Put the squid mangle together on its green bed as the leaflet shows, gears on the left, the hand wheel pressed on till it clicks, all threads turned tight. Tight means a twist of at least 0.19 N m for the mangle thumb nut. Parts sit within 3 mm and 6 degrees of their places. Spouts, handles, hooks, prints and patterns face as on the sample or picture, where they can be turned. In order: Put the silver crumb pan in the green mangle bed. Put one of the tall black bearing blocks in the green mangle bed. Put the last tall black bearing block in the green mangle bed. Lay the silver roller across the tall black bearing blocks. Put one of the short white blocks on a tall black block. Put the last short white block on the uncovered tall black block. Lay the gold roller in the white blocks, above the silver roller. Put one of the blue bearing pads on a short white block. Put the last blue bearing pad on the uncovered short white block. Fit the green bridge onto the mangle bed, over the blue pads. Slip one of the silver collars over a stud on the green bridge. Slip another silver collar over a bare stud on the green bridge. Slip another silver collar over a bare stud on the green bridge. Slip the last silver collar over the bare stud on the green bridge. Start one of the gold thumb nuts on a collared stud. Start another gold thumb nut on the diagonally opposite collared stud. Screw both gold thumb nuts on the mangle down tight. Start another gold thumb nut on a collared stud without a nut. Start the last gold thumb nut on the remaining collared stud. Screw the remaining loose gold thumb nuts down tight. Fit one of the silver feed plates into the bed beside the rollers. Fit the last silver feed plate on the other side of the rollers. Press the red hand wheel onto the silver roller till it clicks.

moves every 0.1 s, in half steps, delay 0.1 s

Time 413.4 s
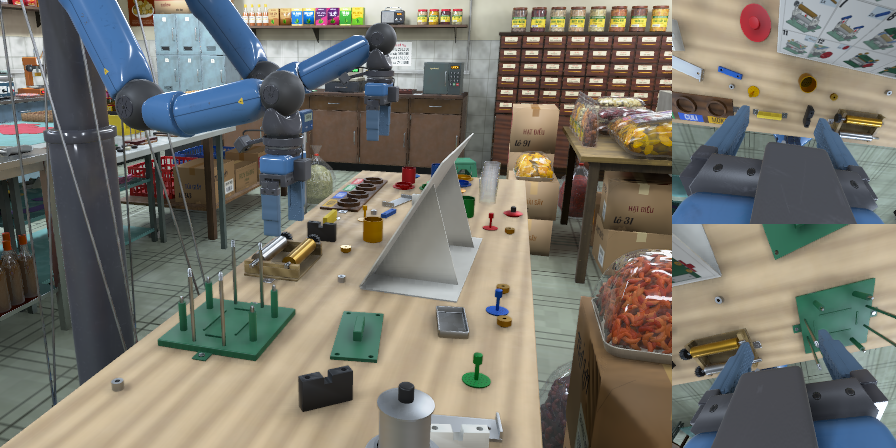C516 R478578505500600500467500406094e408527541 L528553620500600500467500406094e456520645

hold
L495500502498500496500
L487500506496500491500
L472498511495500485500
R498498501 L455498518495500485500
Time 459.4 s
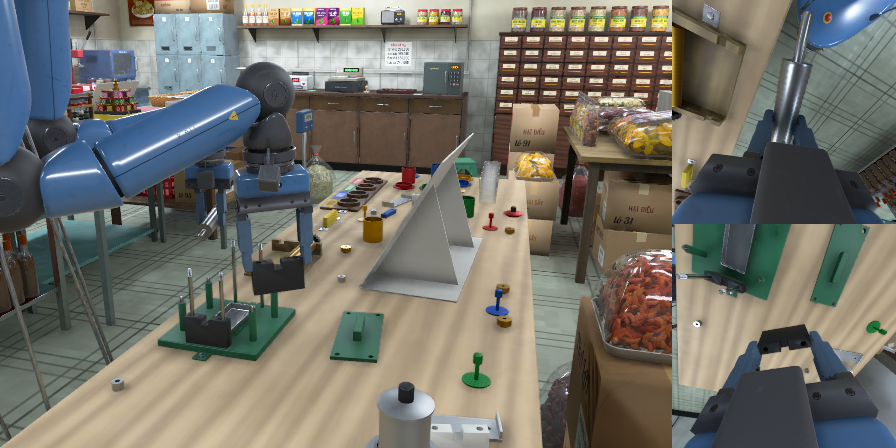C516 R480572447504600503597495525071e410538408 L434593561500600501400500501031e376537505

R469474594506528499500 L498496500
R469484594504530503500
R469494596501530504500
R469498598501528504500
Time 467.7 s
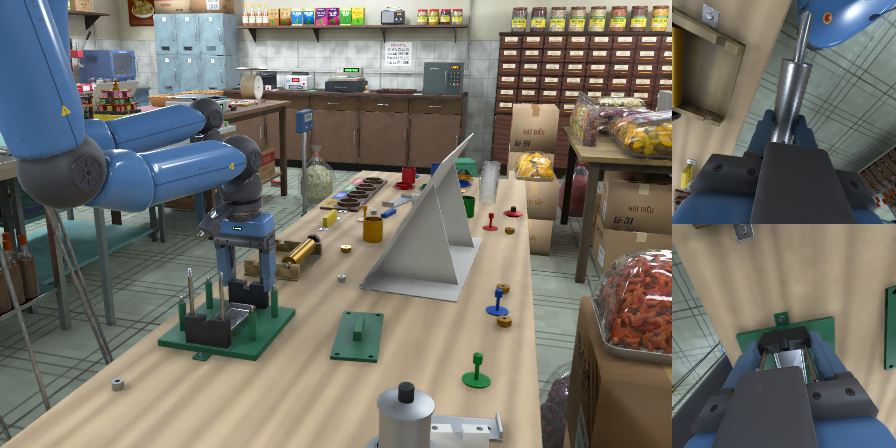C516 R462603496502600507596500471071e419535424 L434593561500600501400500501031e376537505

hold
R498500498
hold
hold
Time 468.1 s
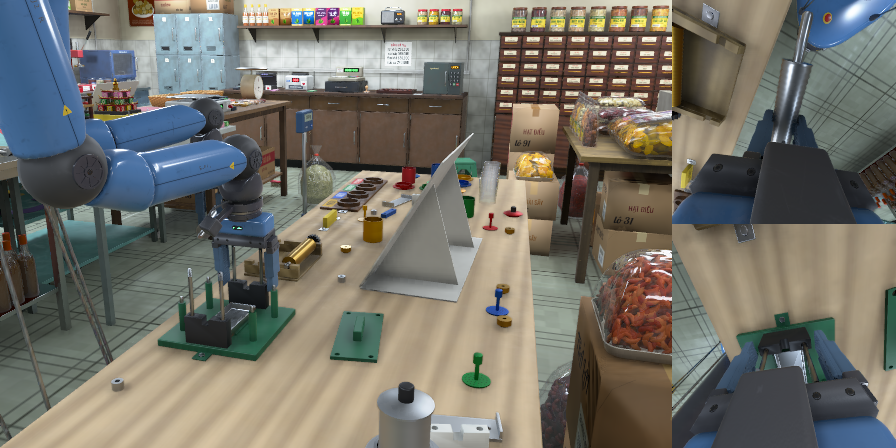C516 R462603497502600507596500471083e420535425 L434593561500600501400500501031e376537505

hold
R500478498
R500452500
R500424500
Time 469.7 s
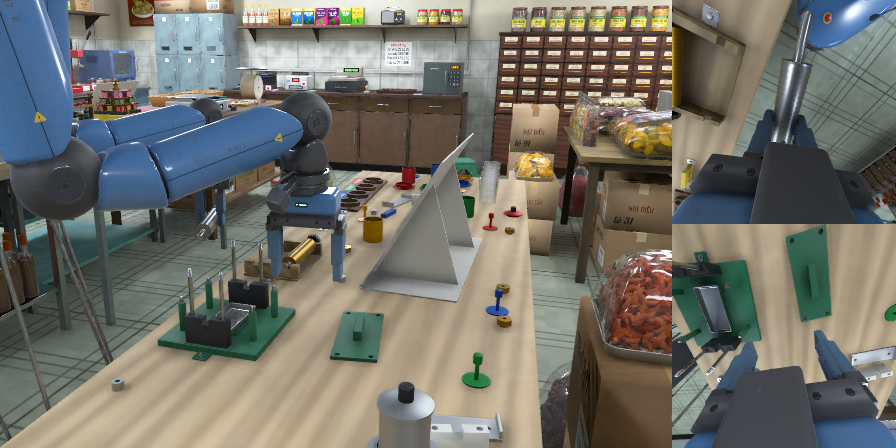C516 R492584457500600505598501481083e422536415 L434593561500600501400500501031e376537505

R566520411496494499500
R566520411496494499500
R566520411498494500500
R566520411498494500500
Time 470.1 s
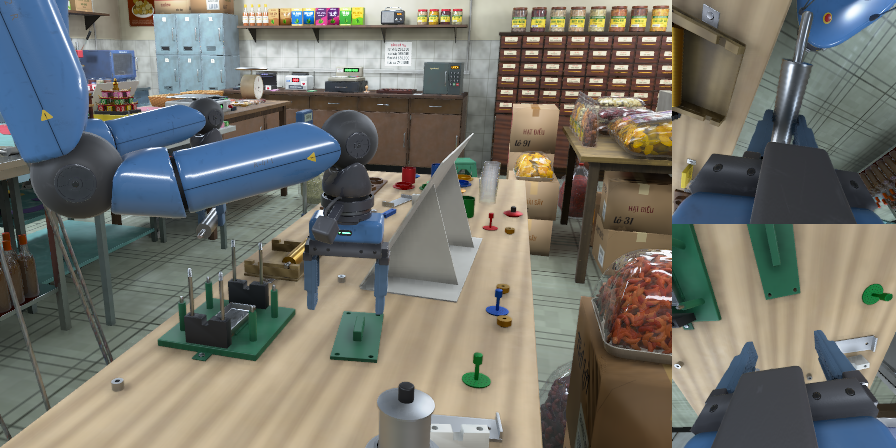C516 R506588437500600503599501487083e429535414 L434593561500600501400500501031e376537505

R568518411496492497500
R568520411496492497500
R566520411498494500500
R564518415498494500500
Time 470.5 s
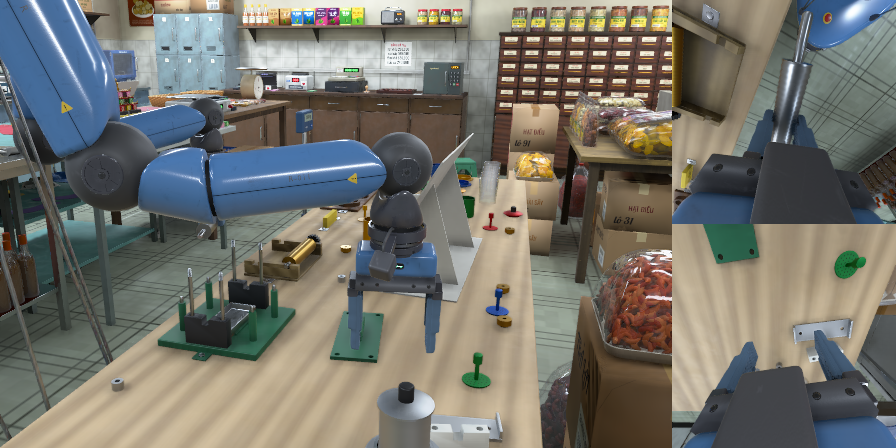C516 R521593418500600502600501492083e440532411 L434593561500600501400500501031e376537505

R561516420496494499500
R551514433496496499500
R538510447498496500500
R526506463
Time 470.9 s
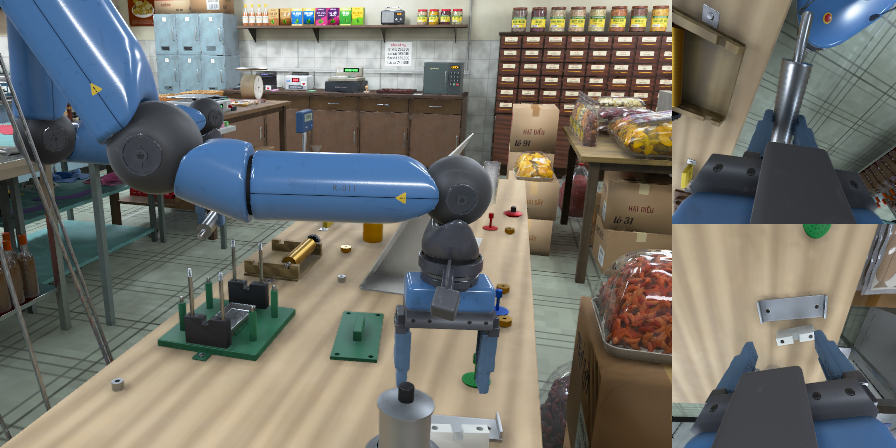C516 R532596404499600501600501495083e453526406 L434593561500600501400500501031e376537505

R515502478
R505500491
hold
hold
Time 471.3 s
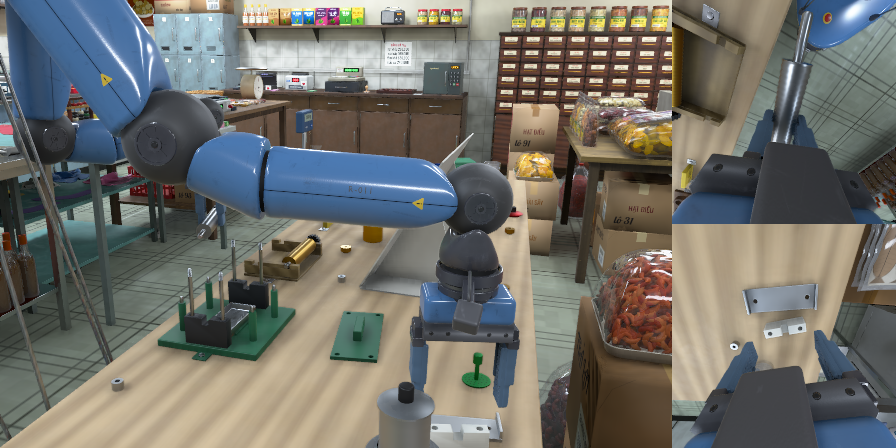C516 R536597398499600500600501497083e458523404 L434593561500600501400500501031e376537505

hold
hold
hold
R498500500
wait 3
R500514500500498498497
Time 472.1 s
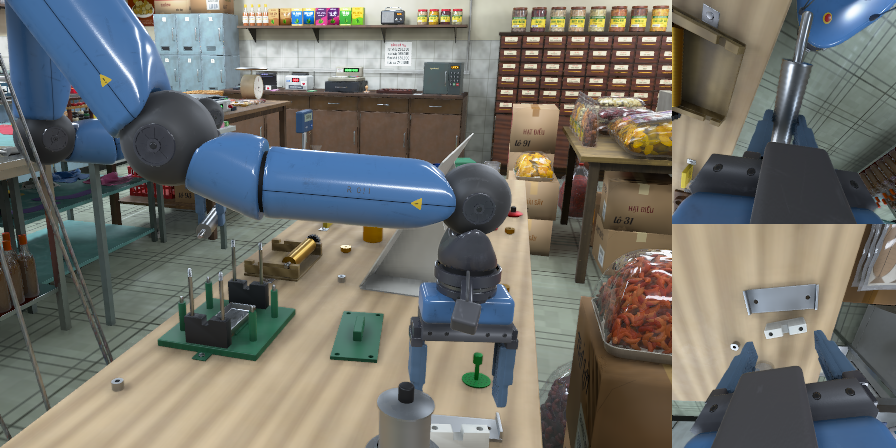C516 R536597398499600500600501497083e458524404 L434593561500600501400500501031e376537505

R500532500
R500546500500500500500
R500550500
R500544500
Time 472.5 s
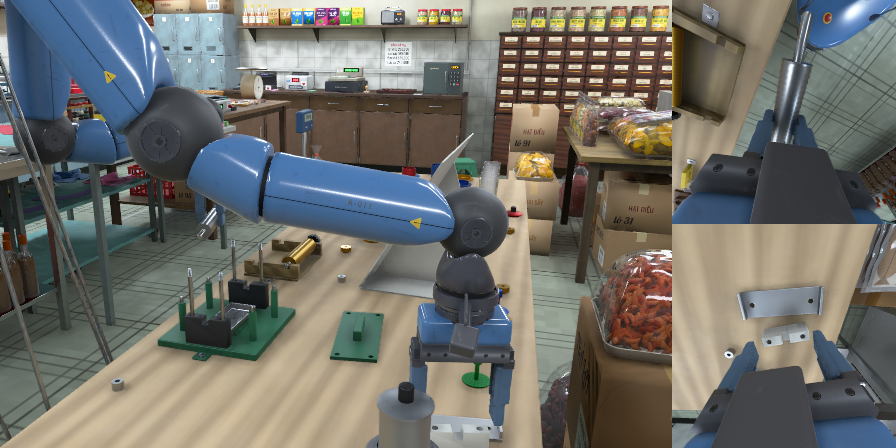C516 R536605399500600500600500497080e459522404 L434593561500600501400500501031e376537505

R500532500
R500516500
hold
hold
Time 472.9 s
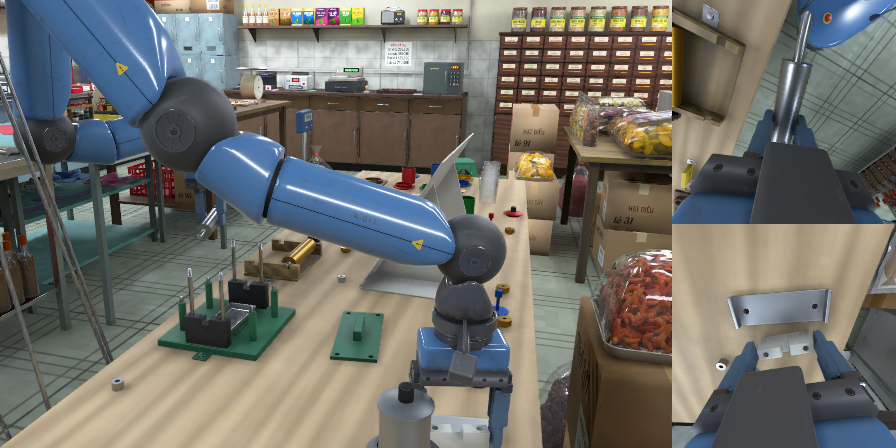C516 R536611399500600500600500497080e463520403 L434593561500600501400500501031e376537505

hold
hold
R498500500500500500460
R498500500500500500460
R500500500500500500460
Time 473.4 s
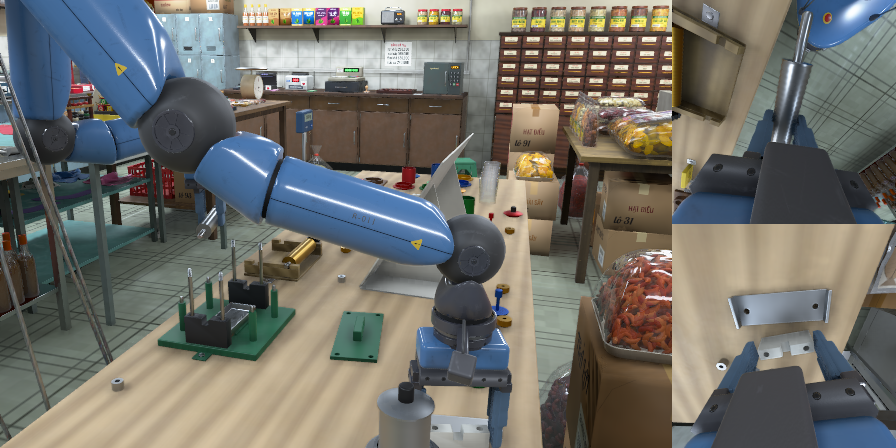C516 R536611399500600500600500497080e462520404 L434593561500600501400500501031e376537505

R500498498500500500460
R500498498500500500490
R498500500500500500490
R500500500500500500490
hold
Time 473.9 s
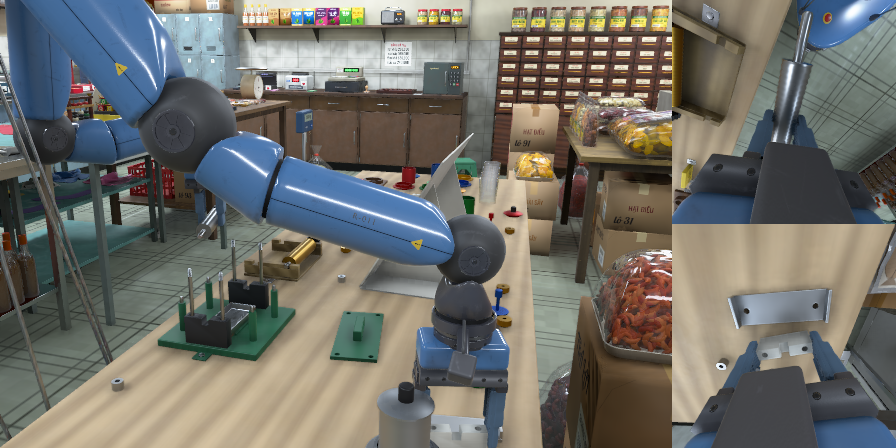C516 R536611399500600500600500497071e463520403 L434593561500600501400500501031e376537505

hold
hold
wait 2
R498484500 L507490481500502500500
R498468500 L516484460500504500500
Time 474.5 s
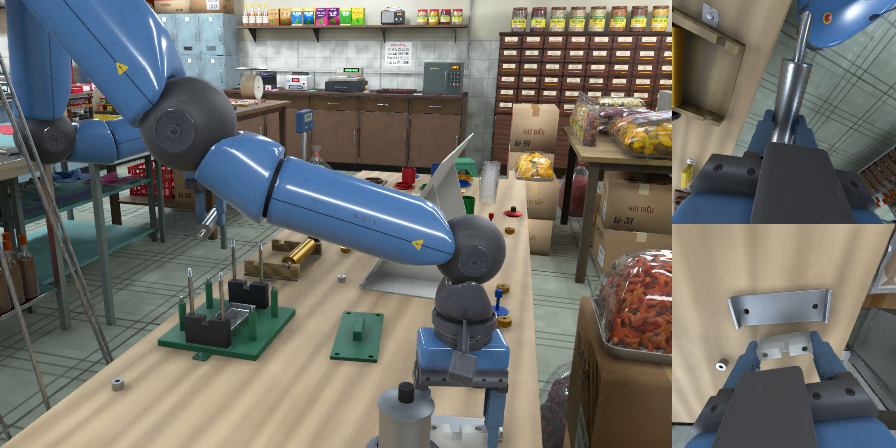C516 R536611399500600500600500497071e463520404 L434593561500600501400500501031e376537505

R500462498 L526478433500508500500
R500464498 L535472414498512500500
R498478498 L539468403498512500500
L539468401498512500500
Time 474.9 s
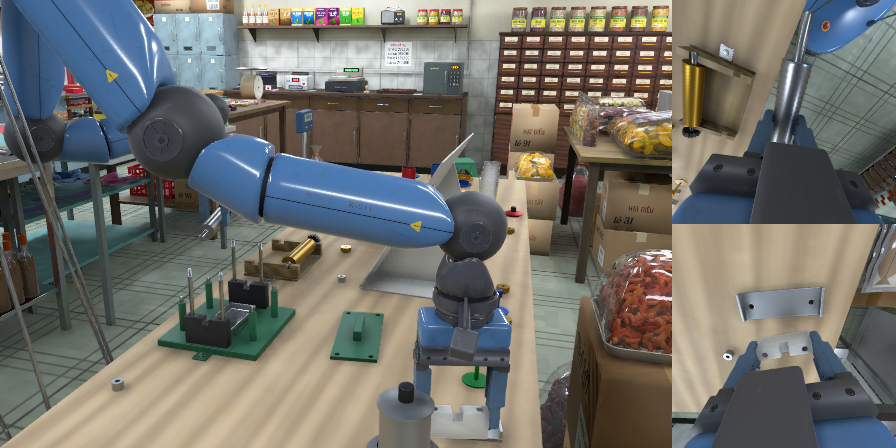C516 R536604399500600500600500497071e459522404 L439589548500600501400500507031e372537505

L530468399498512500500
L520468398498512500500
L504468395498512500500
L492470396498512500500
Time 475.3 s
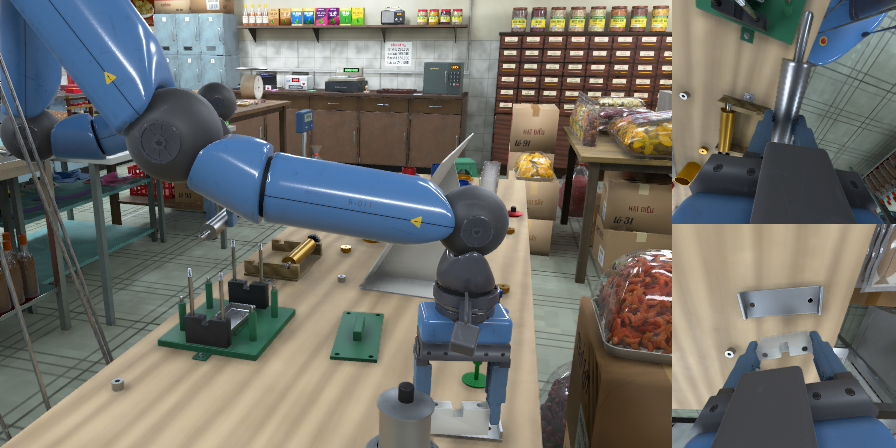C516 R536603399500600500600500497071e459523404 L446583526500600501401500516031e369537509

L485474399498512500500
L484478406498510500500
L486486421498508500500
L489494438498508502500
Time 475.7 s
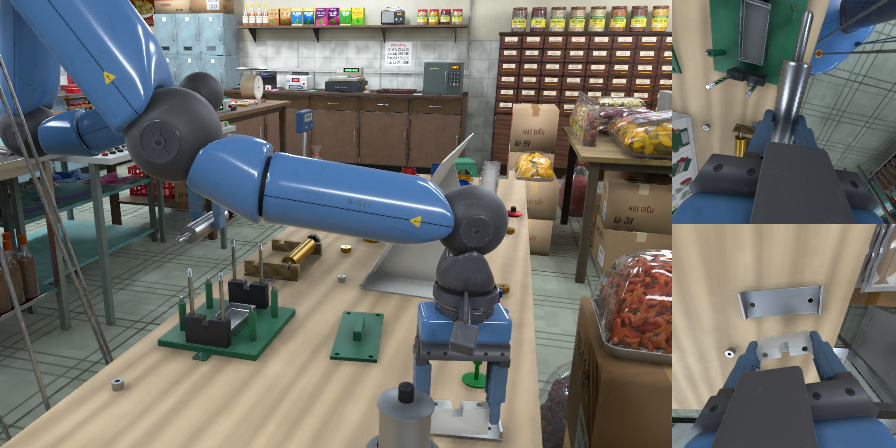C516 R536603399500600500600500497071e459523404 L444578504500600501403500524031e366536514

L492498458
L496498475498502500500
L498496488
hold
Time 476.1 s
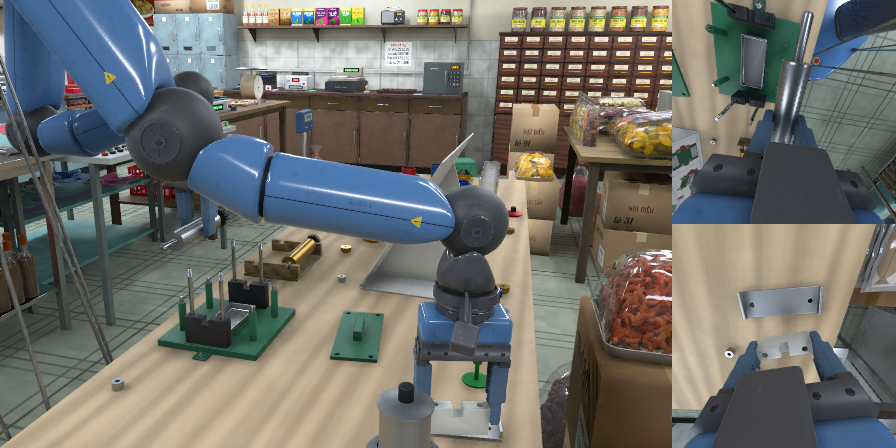C516 R536603399500600500600500497071e459523404 L442578495500600500404500528031e367536517

hold
hold
hold
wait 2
L512498490
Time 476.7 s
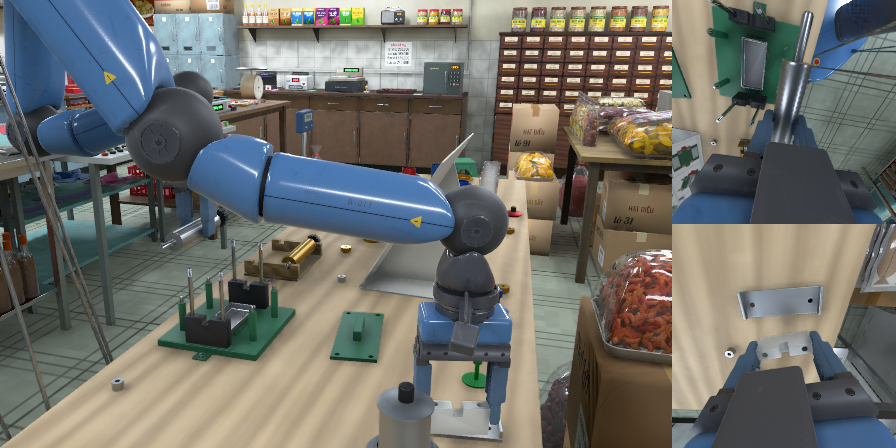C516 R536603399500600500600500497071e459523404 L442578494500600500404500528031e367536517

L528498476
R500498500 L551498459
L565502447500502500500
L560520451
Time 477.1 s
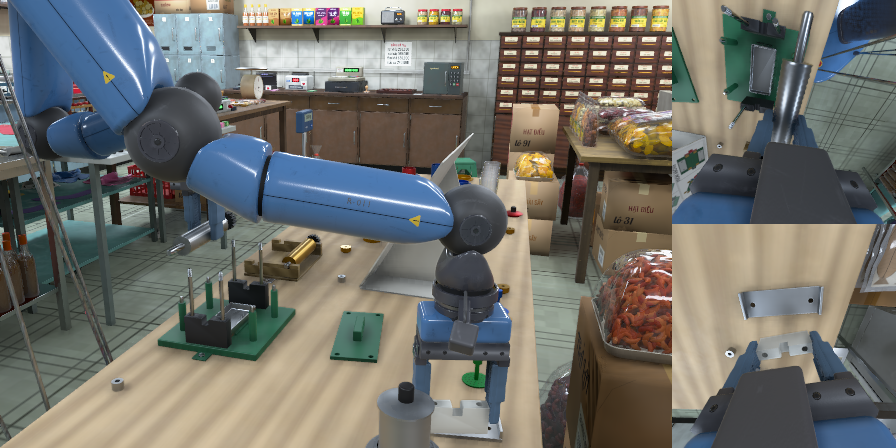C516 R536602399500600500600500497071e459523404 L448578489500600500404500528031e375537515

L544540464500500500500
L521562483
L503574496
L495562503
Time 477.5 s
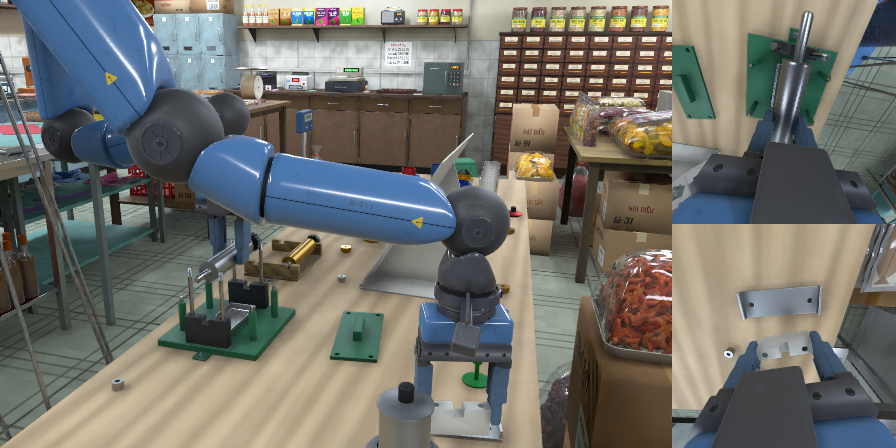C516 R536603398500600500600500497071e459523404 L458587481499600501404499529031e385538511

L495542503
L498520502
hold
hold
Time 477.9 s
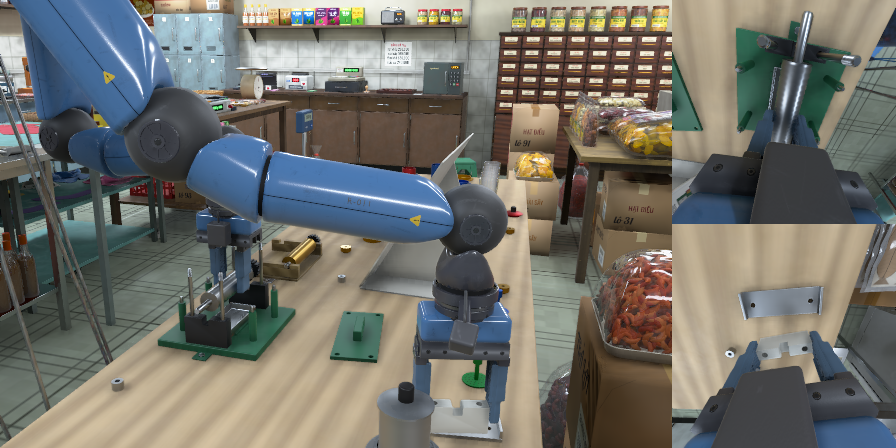C516 R536603399500600500600500497071e459523404 L458598481500600500404500529031e384538511

hold
hold
hold
hold
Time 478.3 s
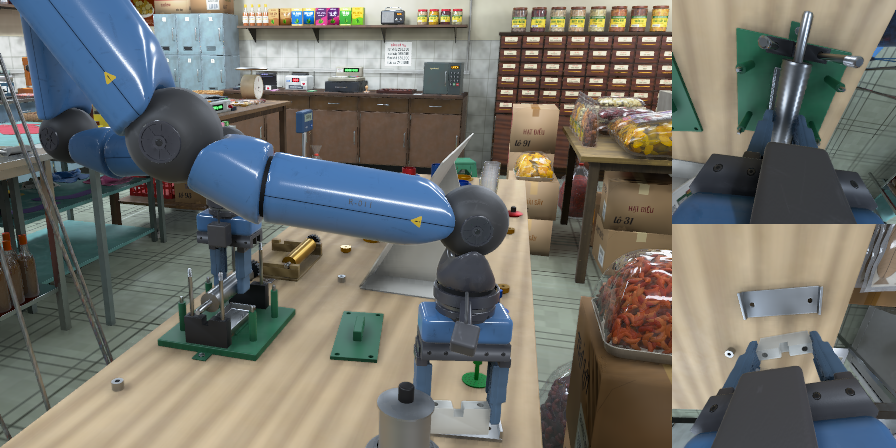C516 R536603399500600500600500497071e459523404 L458598481500600500404500529031e384538511

hold
hold
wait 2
L500504500
L500512500
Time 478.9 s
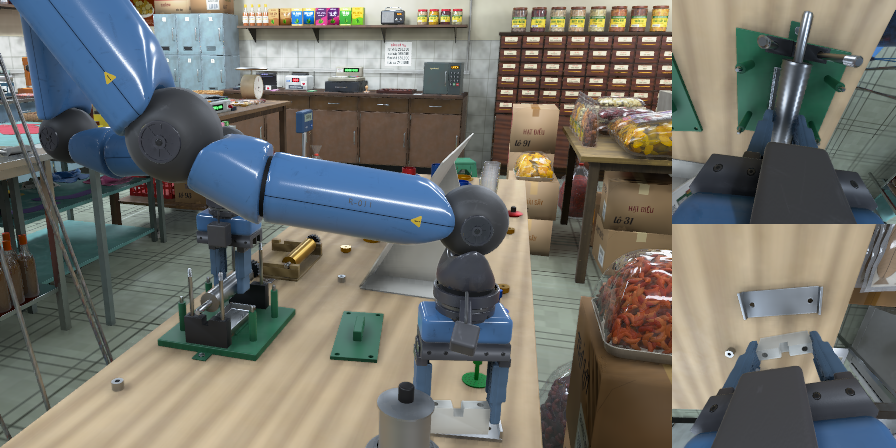C516 R536603399500600500600500497071e459523404 L458598481500600500404500529031e384538512

L500514500
L498510500
L498504500
hold
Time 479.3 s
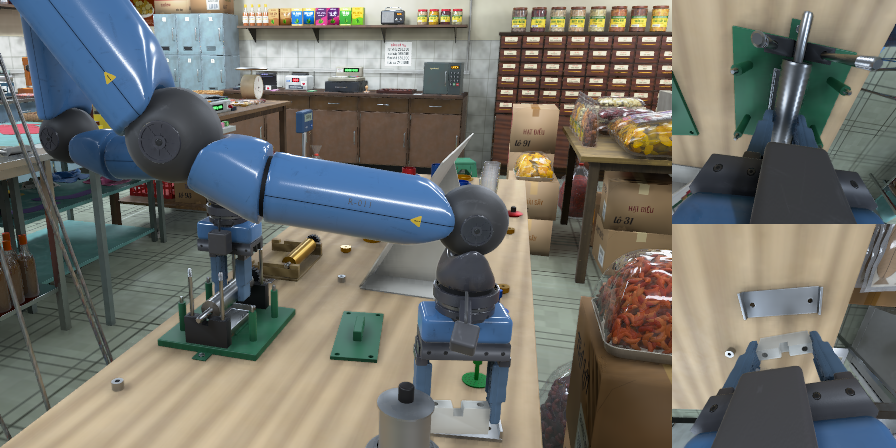C516 R536603399500600500600500497071e459523404 L458602481500600500404500529031e384538511

hold
L500496500
hold
L500502500
L500510500
L498512500
